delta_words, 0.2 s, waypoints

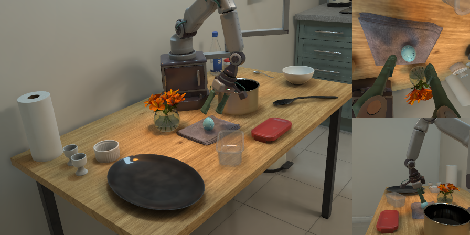R 92 564 1328, -44 89 5, -71 -32 -62, 68. Camera 657, -3 40 91, 100 8 0

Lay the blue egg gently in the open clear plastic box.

R left 4 down 22 away 3
